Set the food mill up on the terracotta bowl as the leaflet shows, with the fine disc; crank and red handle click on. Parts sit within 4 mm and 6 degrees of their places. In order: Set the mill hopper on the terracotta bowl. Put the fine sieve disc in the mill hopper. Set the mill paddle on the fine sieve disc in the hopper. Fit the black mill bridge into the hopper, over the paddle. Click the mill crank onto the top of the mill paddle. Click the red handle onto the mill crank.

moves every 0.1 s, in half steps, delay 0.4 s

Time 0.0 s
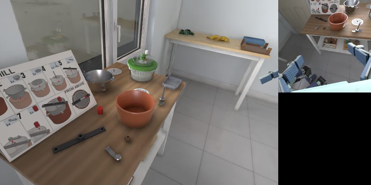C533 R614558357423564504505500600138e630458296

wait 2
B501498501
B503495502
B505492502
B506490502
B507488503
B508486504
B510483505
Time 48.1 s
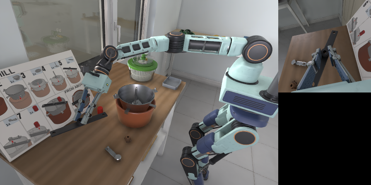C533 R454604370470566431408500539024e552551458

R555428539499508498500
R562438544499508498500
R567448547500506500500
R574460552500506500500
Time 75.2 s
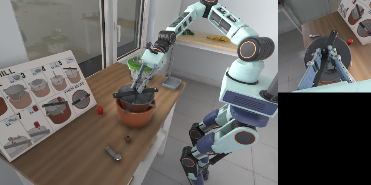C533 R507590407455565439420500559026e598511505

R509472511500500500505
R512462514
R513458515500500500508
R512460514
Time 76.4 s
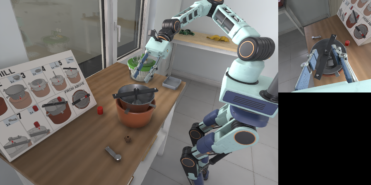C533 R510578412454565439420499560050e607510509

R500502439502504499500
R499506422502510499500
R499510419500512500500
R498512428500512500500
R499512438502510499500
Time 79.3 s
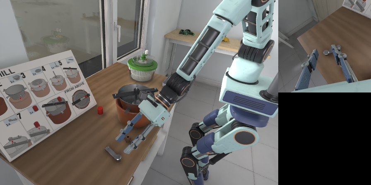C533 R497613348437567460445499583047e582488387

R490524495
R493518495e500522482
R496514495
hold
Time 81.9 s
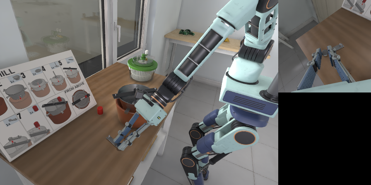C533 R494610350438567460445499583022e586489383

R517440578500500500500
R517446581
R515452582
R517458583
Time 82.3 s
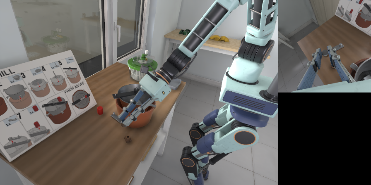C533 R497594364437567460445499584022e591475397

R517466578500500500500
R516474573
R514484568
R511494559
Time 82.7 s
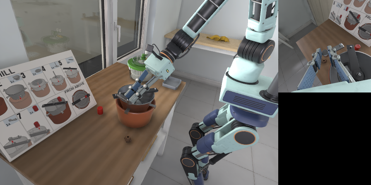C533 R501582382437567460445499584022e599465413

R509506547
R506516537
R504522523501500502500
R502520509
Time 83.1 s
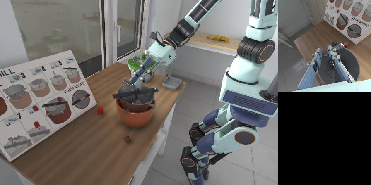C533 R505576398438567459445499584022e605461422

R500512503
hold
hold
hold
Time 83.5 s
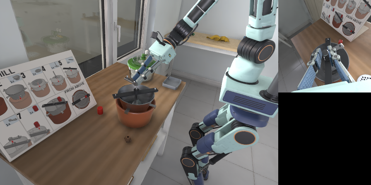C533 R507579406437567459445499583022e603461424

R500500500
R503502500
R504504499499500498500
R503508500
R500510500
R500512500
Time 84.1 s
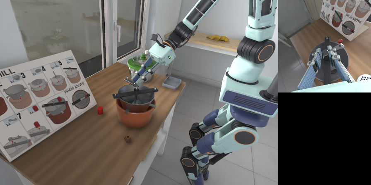C533 R507580407437567460445499584022e602462424

R500510500
R500510500
R501510502
R500506500
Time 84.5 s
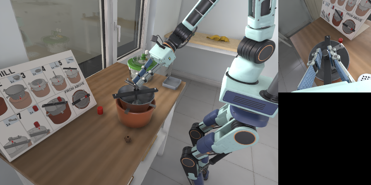C533 R508582407438567459445500584022e600462424

R500500500
hold
hold
hold
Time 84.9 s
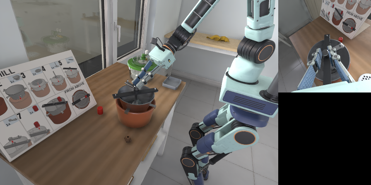C533 R508584407438567459445500583022e598463423

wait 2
R500516500
R500532500
R501546502
R501556502
R503558500
hold
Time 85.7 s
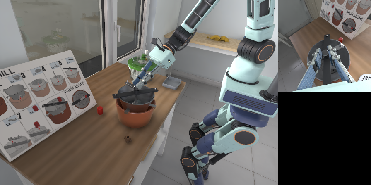C533 R508584407437566459445500583022e598464423

R503546497
R502534499
R503526497
R503518497
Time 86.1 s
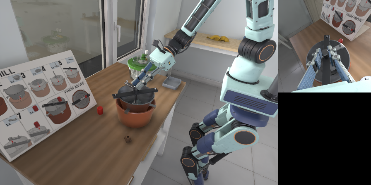C533 R507585407434562458445498584023e594465422

hold
R504516499
hold
hold
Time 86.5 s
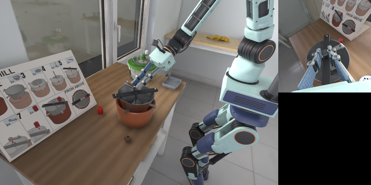C533 R507585407435564459445498583022e596465422

R503508497
R503500497500500494518
R503498497
R502498499
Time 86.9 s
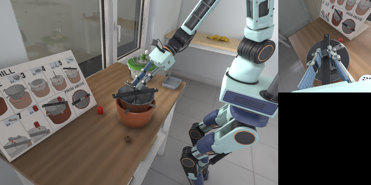C533 R507585407436565459445498584022e597464422

hold
hold
hold
R501498502
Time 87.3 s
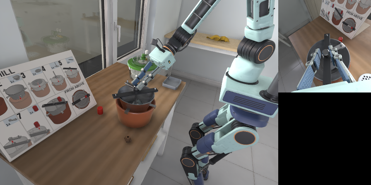C533 R508585407437567460445499584035e598464423

R507484505
R512468508500500500506
R516458510
R516458510500500500509
R513462509
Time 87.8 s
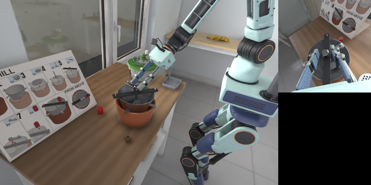C533 R508584407438567459445499584041e598464423

R511470509
R505484503
hold
hold
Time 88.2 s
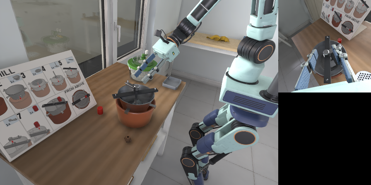C533 R511575409437567459445499584050e607459426

hold
R480502504
R458504507500498500496
R440508507500490500500
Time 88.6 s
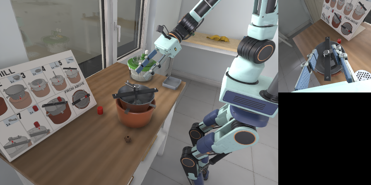C533 R512572410438567459445499584050e612458428

R430512505500484500493
R420518506500480500500
R410524503500476500500e403554494
R409534505500474500500e398566498
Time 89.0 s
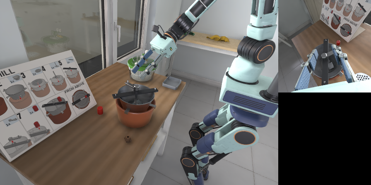C533 R506573411438567458444500583047e608459427

R413542506500474503500e402574508
R421550513500474503500e407582517
R429560516500476503497
R444566514500478503500
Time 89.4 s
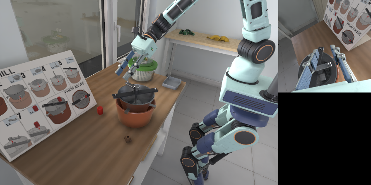C533 R488578412447568449430500572043e589468426

R456568514500478503500
R469568511498482501500
R481566506498488501500
R492556499500494503500
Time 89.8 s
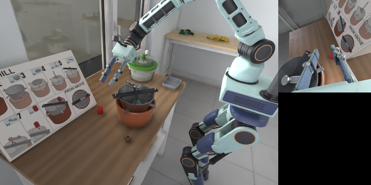C533 R472590415459568439417500556043e568486430

R497546497
R500540494
R503532495500500500500e495516491
R505516496
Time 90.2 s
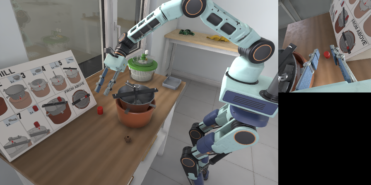C533 R467605417467567434411500545040e557504435

hold
R500498500
hold
R499504498
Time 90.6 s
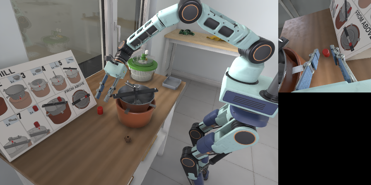C533 R467613415467567434411500545040e554510436

R498520494
R495536488
R493542485
R493542485
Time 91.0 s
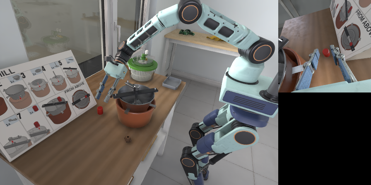C533 R467613415467567434411500545040e554511435

R495538485
R495530488
R496522493
R496514495
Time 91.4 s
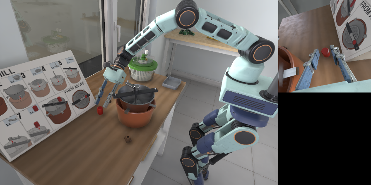C533 R466620413467567434411500545040e552515435

R497508497
hold
hold
R500500500500500500460
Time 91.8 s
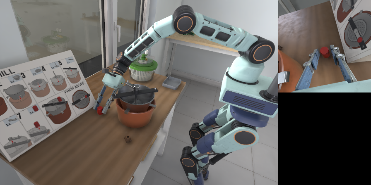C533 R465627410467567433411500545040e551521435

hold
hold
hold
hold
hold
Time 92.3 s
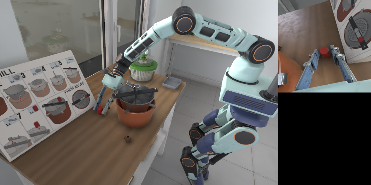C533 R465627410467567434411500545039e550522435

hold
hold
R502480499
R503460500500502500500
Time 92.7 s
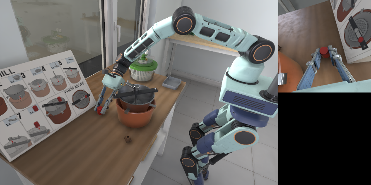C533 R465627410467567434411500545026e550522435

R503438500500508500500
R506426500500516500500e527426479
R510410502500522500500
R517400504500528500500
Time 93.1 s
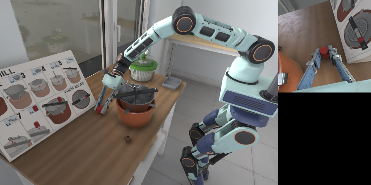C533 R465626410466567433411500545026e551520435

R524394506500532500500
R534398505500530500500
R543404507499532498500e584402475
R552412511499530498500
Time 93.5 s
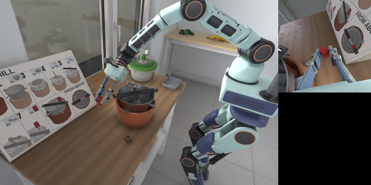C533 R466610410459567438416499555026e557504431

R560426511500528500500
R567444513500526500500
R567466513500522500500
R566488512499516498500
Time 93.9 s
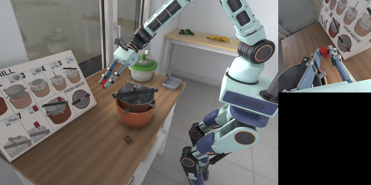C533 R473587412444566450433499574026e574481427

R552510511499508498500
R538522507
R522528504502500499500
R510526502
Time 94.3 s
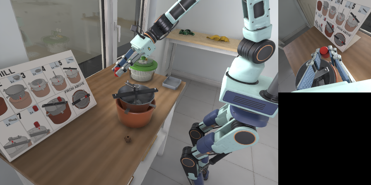C533 R487574414435565462449499586026e594466426

R503516500
hold
hold
hold
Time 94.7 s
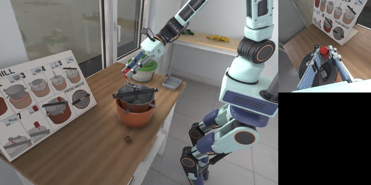C533 R496577416433566465452499588026e598464426

hold
R499504498498500501500
R500508497
R502512499
R500512500
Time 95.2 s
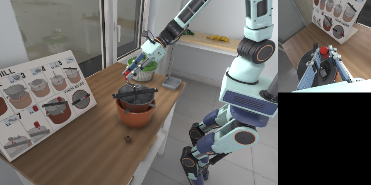C533 R497579416434566465452499588026e596464426

R500510500
R500510500
R500512500
R500512500
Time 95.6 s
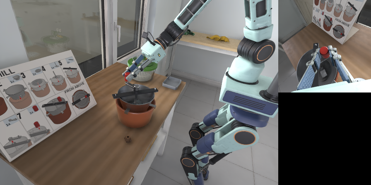C533 R497581416433565464452499588026e595465425

hold
hold
hold
hold
